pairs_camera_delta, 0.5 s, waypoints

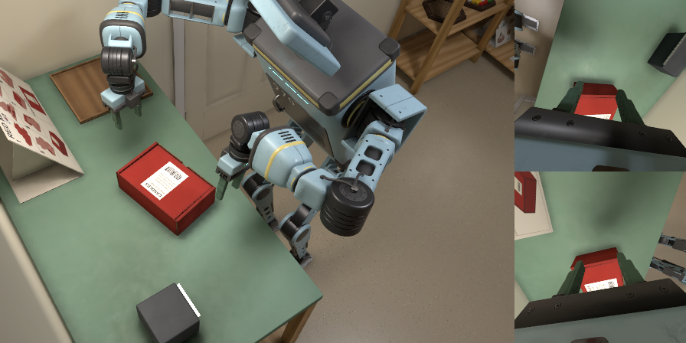R -362 -150 1448, -7 61 79, 64 -58 50, 60. L -77 46 1357, -29 73 62, -57 39 -73, 60. Base. Camera 2128, 11 -57 -81

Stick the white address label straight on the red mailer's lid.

done
